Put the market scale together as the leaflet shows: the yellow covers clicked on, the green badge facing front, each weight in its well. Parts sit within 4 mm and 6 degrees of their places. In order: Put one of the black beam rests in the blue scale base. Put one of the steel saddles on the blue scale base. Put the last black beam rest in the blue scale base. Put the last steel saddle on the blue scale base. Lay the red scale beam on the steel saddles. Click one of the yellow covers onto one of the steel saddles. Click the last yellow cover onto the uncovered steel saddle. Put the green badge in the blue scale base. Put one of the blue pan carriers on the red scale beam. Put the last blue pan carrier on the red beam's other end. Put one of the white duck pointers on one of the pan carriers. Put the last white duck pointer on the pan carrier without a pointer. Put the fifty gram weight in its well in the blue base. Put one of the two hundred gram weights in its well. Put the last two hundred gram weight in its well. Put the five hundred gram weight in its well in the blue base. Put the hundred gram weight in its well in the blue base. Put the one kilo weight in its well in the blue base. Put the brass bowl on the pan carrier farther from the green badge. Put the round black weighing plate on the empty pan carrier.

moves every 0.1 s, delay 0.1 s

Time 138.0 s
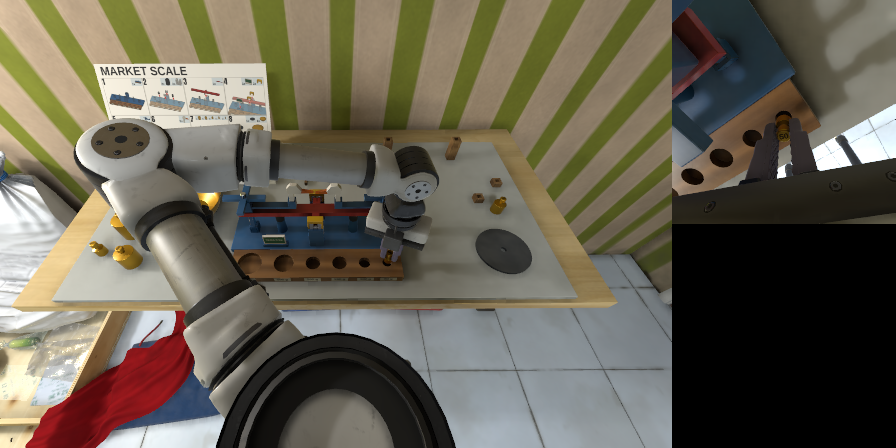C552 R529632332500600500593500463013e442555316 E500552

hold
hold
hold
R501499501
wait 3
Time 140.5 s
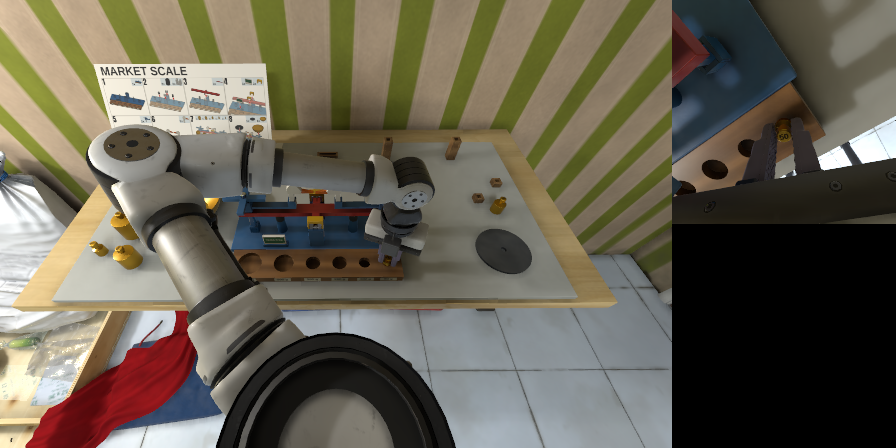C552 R529637332500600499593500463027e442558317 E500552

R500500500
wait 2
R500490500
R502479501500500500506
R510471506
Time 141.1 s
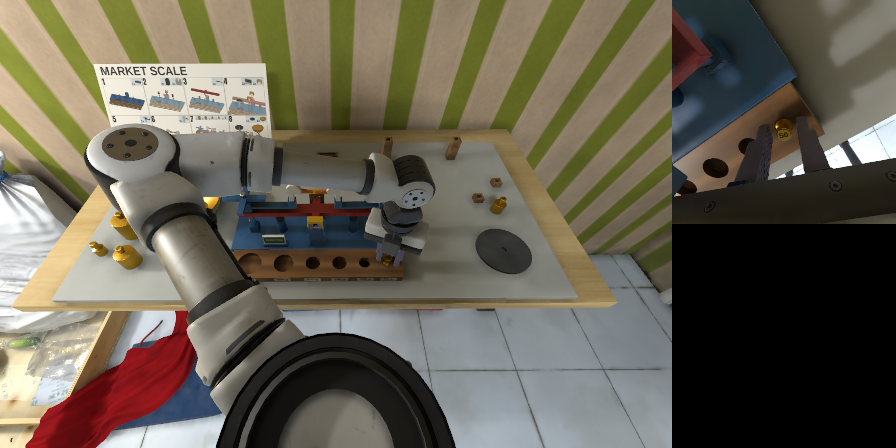C552 R530633332500600499593500463027e442556317 E500552

R521472512
R534478519
R544485524
R553491528
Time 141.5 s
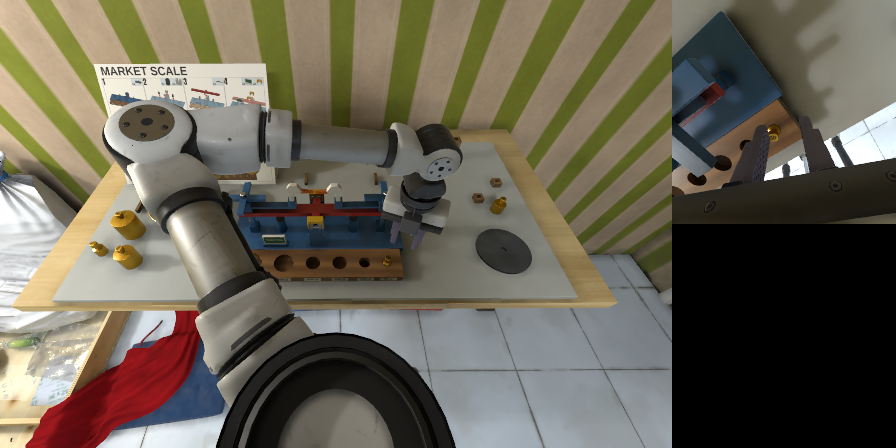C552 R542624339500600499593500463033e453552324 E500552

R557496531
R560499533e557508527
R560501533e559511523
R560502533
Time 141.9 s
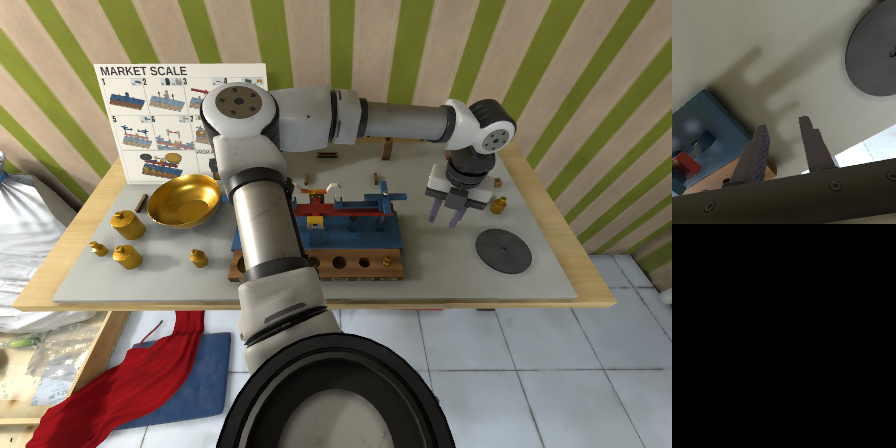C552 R568623353499600498593500463033e477555335 E500552

R560503533
R560503534
R559503533
R557502532
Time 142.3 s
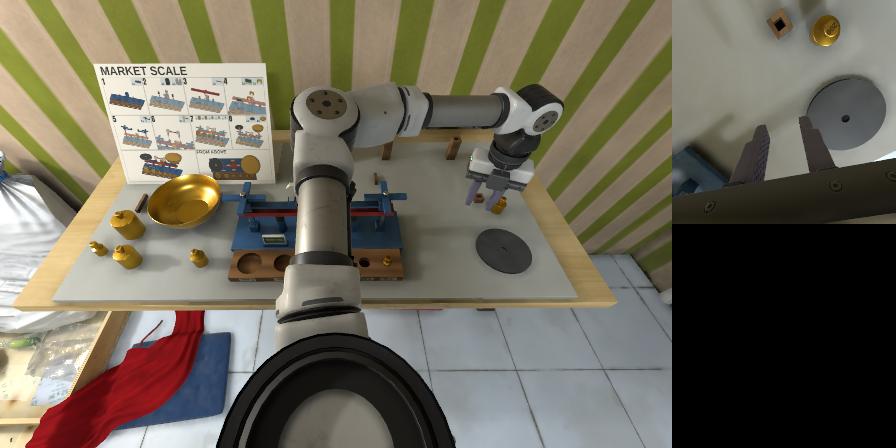C552 R589624365499600498593500463033e503559339 E500552

R551503529
R538506522
R525508515502500499500
R511506508
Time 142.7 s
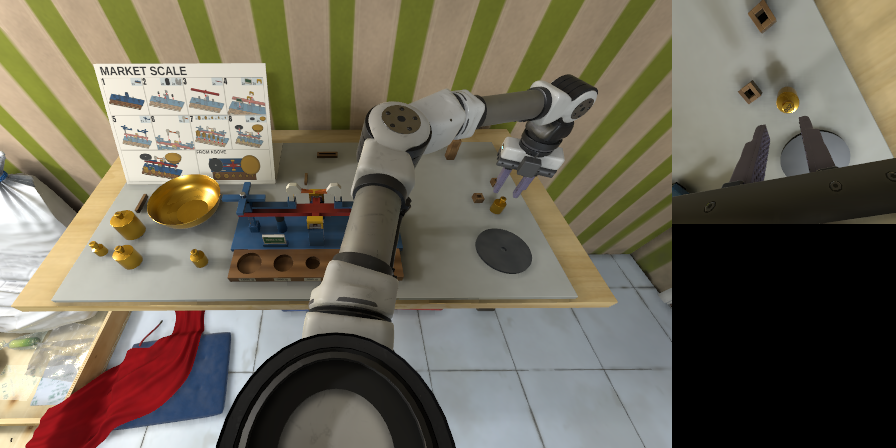C552 R605626374499600499593501463033e523563337 E500552

hold
R500500501
hold
hold
R500509500
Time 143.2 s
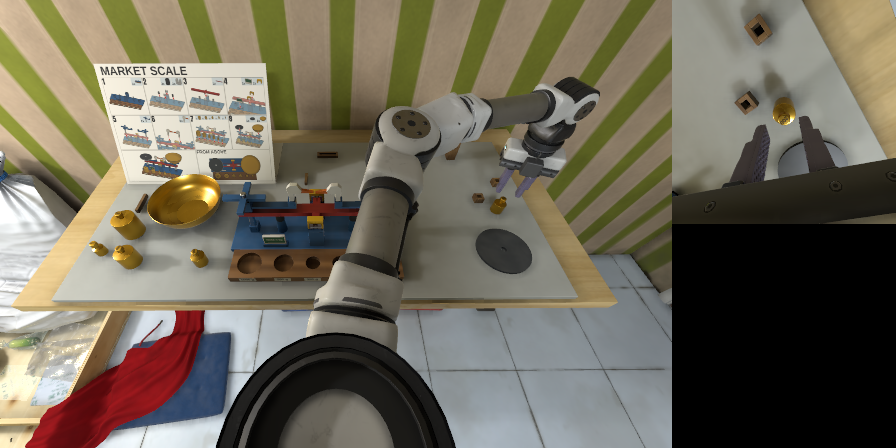C552 R606627374500600500593500463033e524563337 E500552

R500518500
R500523500
R500520500
R500513500
